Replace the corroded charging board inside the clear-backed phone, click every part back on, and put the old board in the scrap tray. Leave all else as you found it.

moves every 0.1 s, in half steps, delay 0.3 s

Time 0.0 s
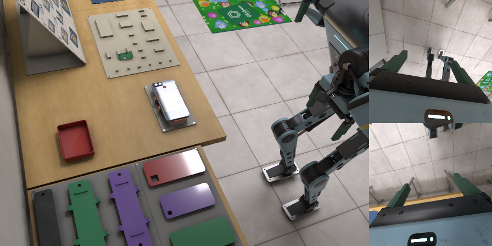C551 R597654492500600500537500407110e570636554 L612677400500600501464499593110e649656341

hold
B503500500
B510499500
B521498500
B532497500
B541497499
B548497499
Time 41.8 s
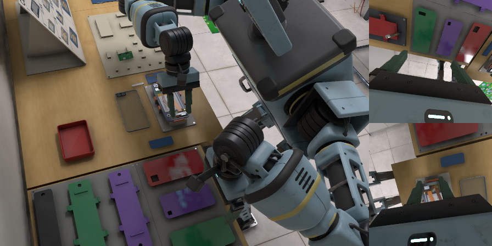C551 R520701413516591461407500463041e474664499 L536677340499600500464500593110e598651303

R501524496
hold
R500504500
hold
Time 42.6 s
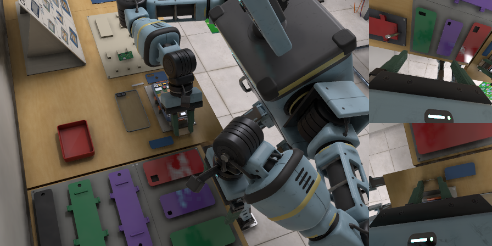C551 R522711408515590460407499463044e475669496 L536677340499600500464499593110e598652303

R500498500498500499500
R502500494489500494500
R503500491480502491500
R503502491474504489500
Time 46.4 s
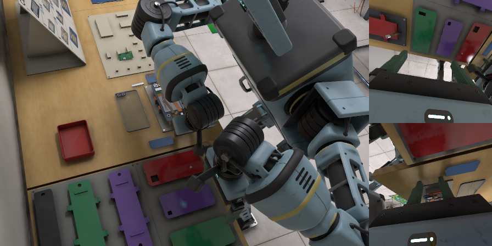C551 R521711408484590540407500463040e492646453 L536677340499600500464499593110e598652303

R500502500
R500502500
hold
hold
hold
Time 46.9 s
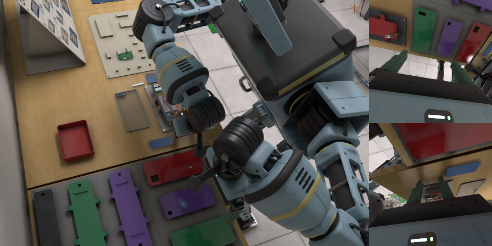C551 R521711409484591539407500463040e493646453 L536677340499600500464499593110e598652303

R500502500
hold
hold
hold
R500502500
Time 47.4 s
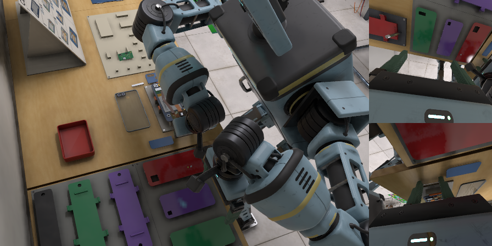C551 R521712409484591539407500463040e492646453 L536677340499600500464499593110e598652303

hold
R500502500
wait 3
R500502500
hold
R500502500
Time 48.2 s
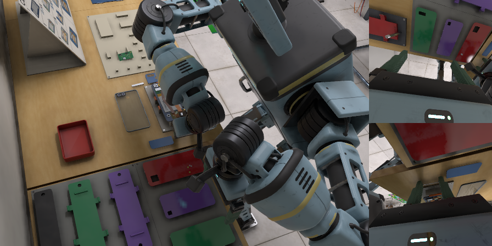C551 R521712409484591539407500463040e492647453 L536677340499600500464499593110e598652303

hold
hold
R500502500500500500514
R500500500500500500508
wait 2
R500498500
R500496500
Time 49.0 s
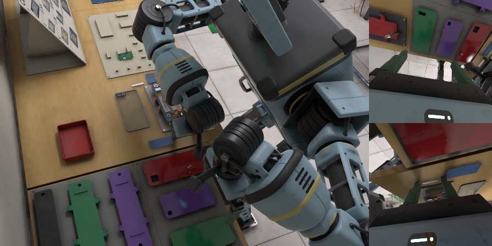C551 R521712408484591539407500463048e492647453 L536677340499600500464499593110e598652303

R500496500
hold
hold
R500494500
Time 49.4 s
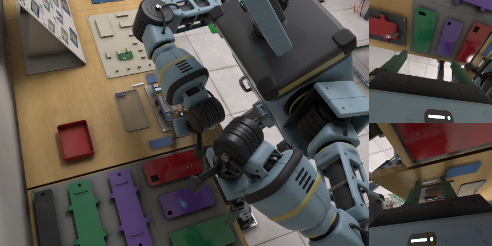C551 R521712409484591539407500463048e493646453 L536677340499600500464499593110e598652303

R500486500
R499480502496498499500e499478508
R499476504491496495500e496464518
R492468510486492491500e485458539
R487460521480490489464e469462566
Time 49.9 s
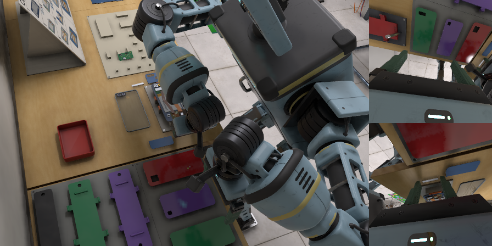C551 R521710409484591539407500462048e492644454 L536677340499600500464499593110e598652303

R476458540477488488500
R464462555477488488500
R459474564477488488500
R458486568477488486500
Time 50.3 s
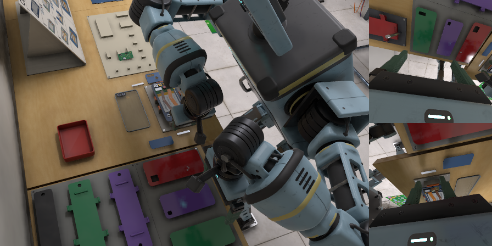C551 R518701414489596524411501455024e486636467 L536677340499600500464499593110e598652303

R462498561479488487500
R469508549480490489500
R481512532487494494500
R490512516
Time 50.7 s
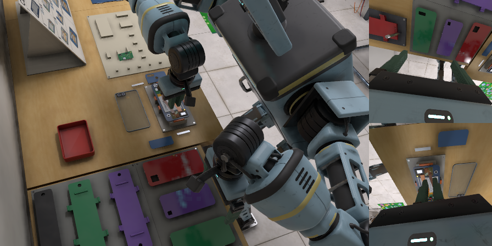C551 R509697428497600506415501447012e477639494 L536677340499600500464499593110e598652303

R497508503
R498504499
R500502500
hold
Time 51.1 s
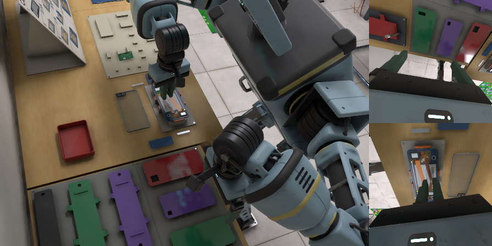C551 R507699432500600500417500445012e476643503 L536677340499600500464499593110e598652303

hold
hold
hold
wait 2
R500514500500498500500
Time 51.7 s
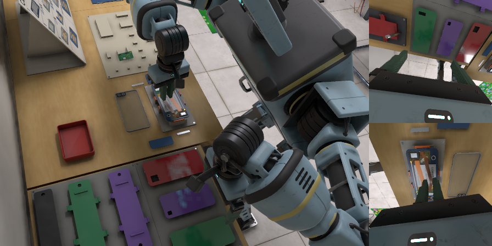C551 R507700432500600500417500445012e476643503 L536677340499600500464499593110e598652303

R499528502e497512503
R499528502500498500500e497512501
R498520499e498508499
R500514500e500502500
Re500500500
R500502500
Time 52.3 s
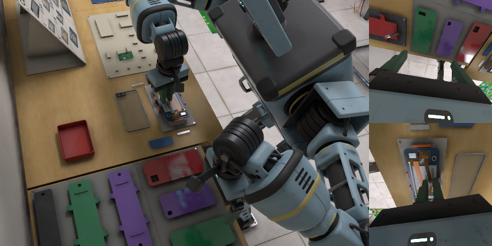C551 R506704432500600500417500444012e475646503 L536677340499600500464499593110e598652303

hold
hold
R500502500500500500488
hold
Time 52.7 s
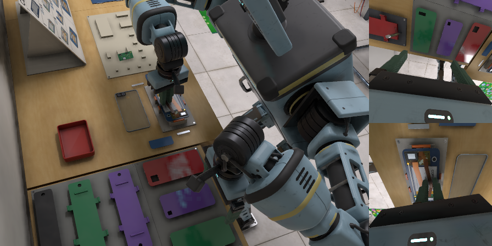C551 R506706432500600500417500444012e475646503 L536677340499600500464499593110e598651303

hold
hold
R498502499500500500497
R494502498
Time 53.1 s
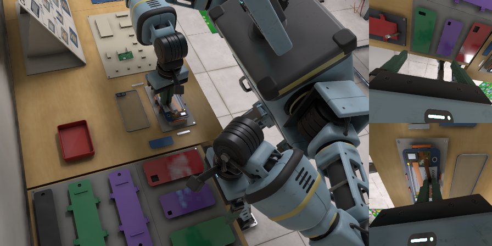C551 R507706432500600500417500444008e475646503 L536677340499600500464499593110e598651303

R493502496
R493502496500500500509
hold
hold
hold
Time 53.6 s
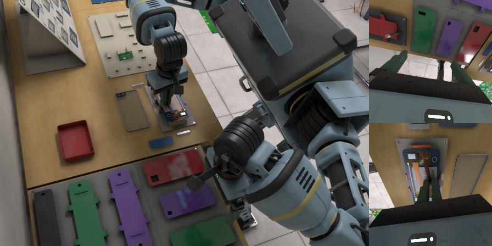C551 R506706432501600500418501443008e475646503 L536677340499600500464499593110e598651303

R498500499513500511500
R498498499523500518500
R499496497519500513500
R499496497
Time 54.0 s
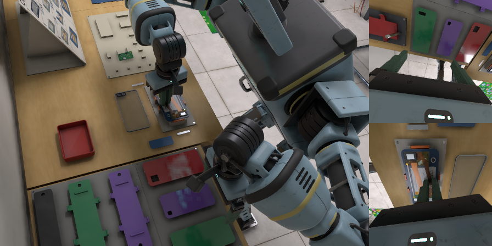C551 R506705432496600506418500443008e476645500 L536677340499600500464500593110e598651303

R496490499
R494482494
R482478477498502499500
R467480459
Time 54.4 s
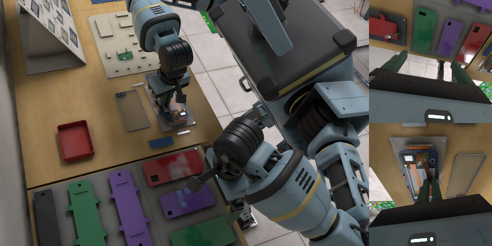C551 R505704431492599512418500443008e477642494 L536677340499600500464500593110e598651303

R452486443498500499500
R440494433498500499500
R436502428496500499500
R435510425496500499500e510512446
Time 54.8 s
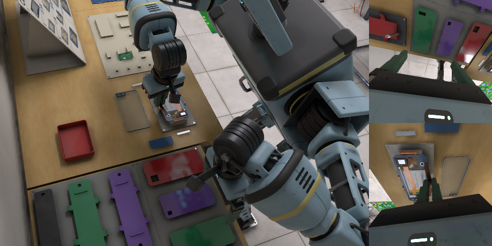C551 R497700421493599511417500444008e477641490 L536677340499600500464500593110e598651303

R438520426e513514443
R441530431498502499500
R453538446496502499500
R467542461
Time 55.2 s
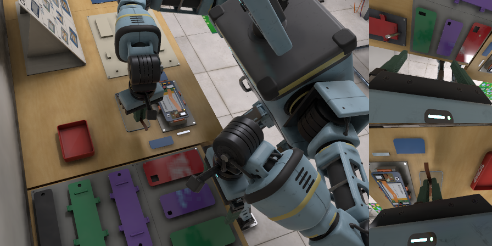C551 R485702407495599510417501444008e480644478 L536677340499600500464500593110e598651303

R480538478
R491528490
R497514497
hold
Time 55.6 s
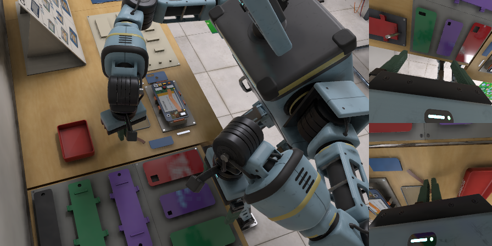C551 R477711398496600508416501445007e481651470 L536677340499600500464500593110e598651303

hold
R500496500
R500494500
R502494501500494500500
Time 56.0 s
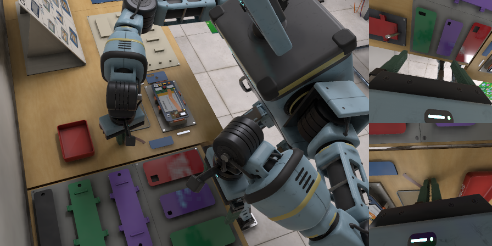C551 R476712397495600508416500445007e481652470 L536677340499600500464499593110e598651303

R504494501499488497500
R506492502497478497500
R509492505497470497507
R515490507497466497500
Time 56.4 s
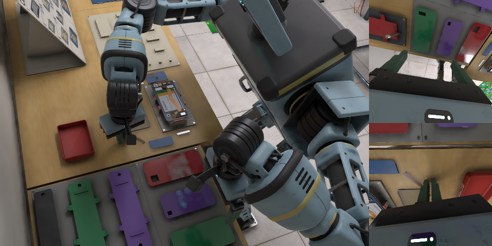C551 R477711397495600507419501441007e481651470 L536677340499600500464499593110e598652303

R518490508497466495500
R520490509496466494500
R520492509496466494500
R518494508497466495500
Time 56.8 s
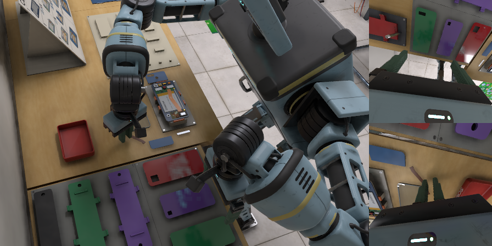C551 R480709399497600503438501421014e480651474 L536677340499600500464499593110e598652303

R516496508497468497500
R511498506499480497500
R506498502
R503500499
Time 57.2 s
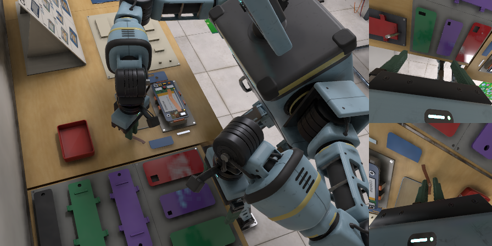C551 R484707401499600500459500409014e479651478 L536677340499600500464499593110e598652303

R500502500
hold
hold
hold
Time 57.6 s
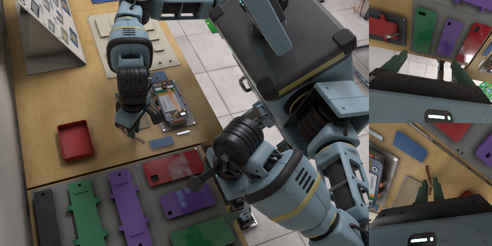C551 R484707401500600500460500408014e479651478 L536677340499600500464499593110e598652303

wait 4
R502516501
R503528503
R503526503498500499500
R500516500
R500510500
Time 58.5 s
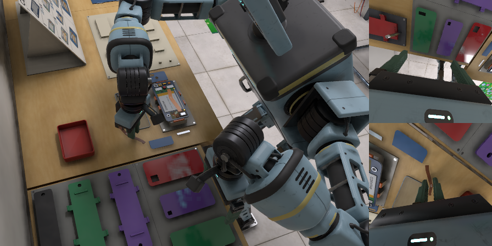C551 R485711401500600500460500408014e478653478 L536677340499600500464499593110e598652303

R500506500
hold
hold
hold
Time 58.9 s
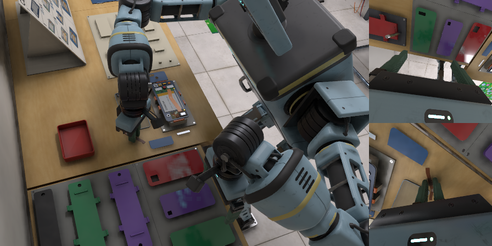C551 R485713401500600500460500408014e478654478 L536677340499600500464499593110e598651303

R500500500500500500494
hold
hold
hold
hold
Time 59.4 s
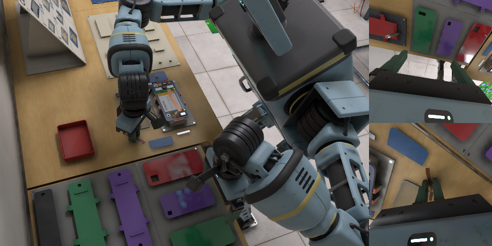C551 R485713401500600499460500408008e478654479 L536677340499600500464499593110e598652303

hold
R500498500500506500500
R500496500500512500500
R499492497500520500500
R494490494500528500500
R486488485500532500500
R480490478500532500500
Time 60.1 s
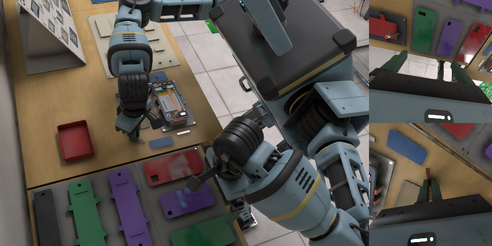C551 R485712401500600500452500412008e478654478 L536677340499600500464499593110e598652303

R478498478499532502500
R478506478499532502500
R482510483500532500500
R491512490500530500500
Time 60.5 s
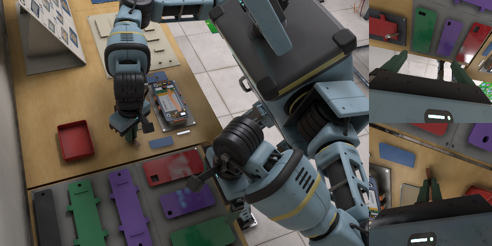C551 R481711397500600500432500427008e479653475 L536677340499600500464499593110e598651303

R495510496500522500500
R498506499500514500500
R500504500
R500504500
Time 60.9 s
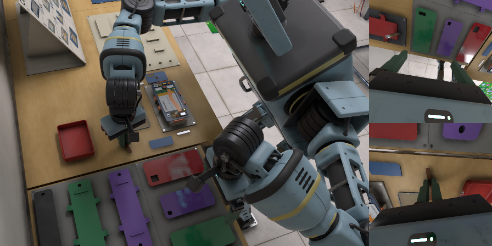C551 R478713395500600500419500442008e480654472 L536677340499600500464499593110e598651303

hold
hold
R500502500500500500504
hold
R500500500
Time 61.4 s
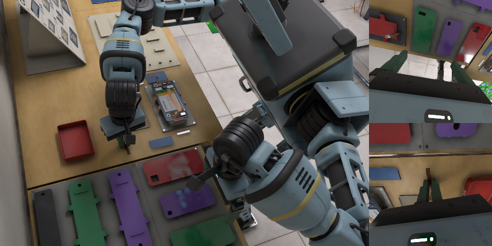C551 R478713395500600500416500445008e480655472 L536677340499600500464499593110e598651303

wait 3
R502492501
R503480503e500484506
R509466511e498474512
R521458526
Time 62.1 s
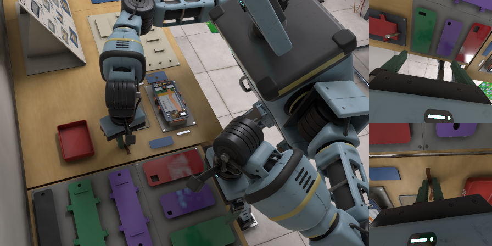C551 R478713395500600500416500445012e480654472 L536677340499600500464499593110e598652303

R540454545500500500505
R557458564
R565464575
R569474583
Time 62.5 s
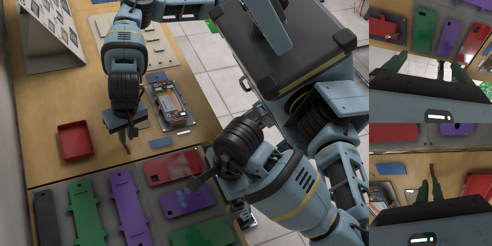C551 R482705399500600500416500445012e479649478 L536677340499600500464499593110e598651303

R571484583500502500500e492482567
R573492584e496482562
R569500578e499486552
R560506567e499496542
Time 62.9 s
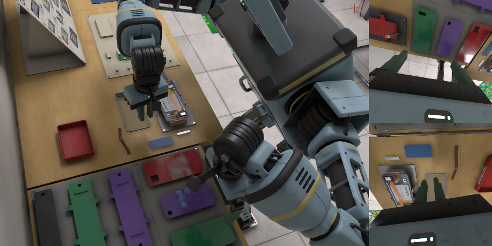C551 R496698416499600499416499445017e476644492 L536677340499600500464499593110e598651303

R545508549
R526510530
R512510515
R503508503
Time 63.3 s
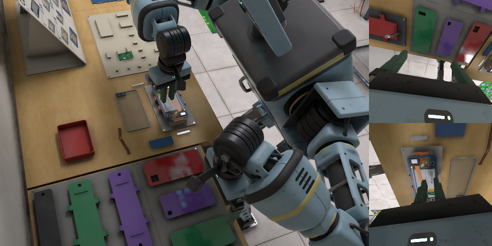C551 R510699432499600499416499446017e476642502 L536677340499600500464499593110e598652303

hold
hold
hold
hold
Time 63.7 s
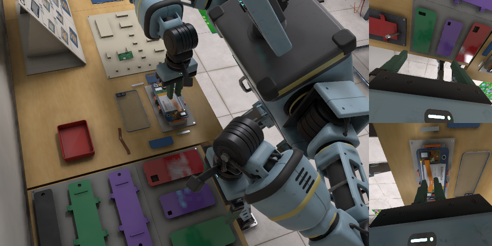C551 R512700434500600500416500446017e476643503 L536677340499600500464499593110e598652303

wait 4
R500514500
R500526500
R500526500
R500518500
R500510500
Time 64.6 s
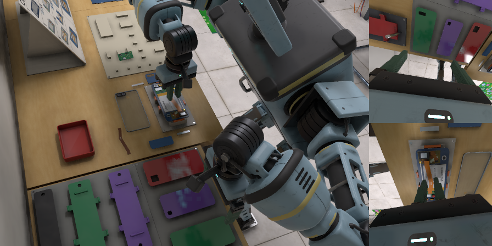C551 R512704434500600500416500446017e476645502 L536677340499600500464499593110e598652303

R500506500
hold
R500502500500500500483
hold
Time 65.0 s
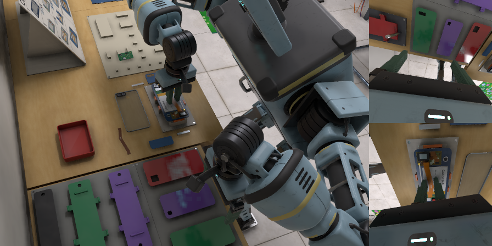C551 R512706434500600500416500446017e475646502 L536677340499600500464499593110e598652303

hold
hold
R500504500502500501510
R496504499
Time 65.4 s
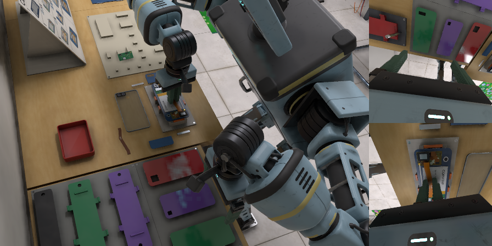C551 R512705434500600500416500446000e475646502 L536677340499600500464499593110e598652303

R496504499
R496502499
R494502498
hold
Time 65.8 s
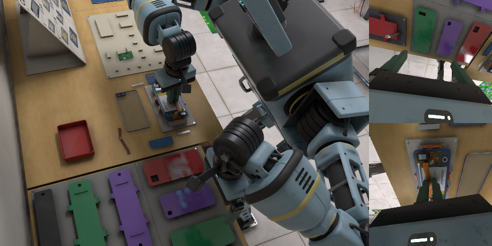C551 R512705434500600500416500446010e475646502 L536677340499600500464499593110e598652303

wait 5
R496502499
hold
hold
R497504497
R495504496
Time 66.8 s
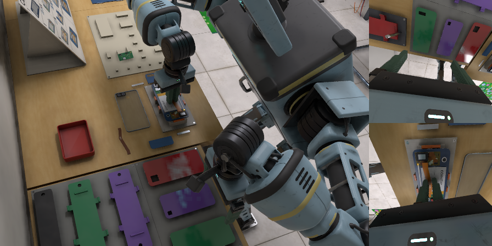C551 R511705434500600500416500446010e475646502 L536677340499600500464499593110e598652303

hold
hold
hold
R498500499500500500507
R500498500
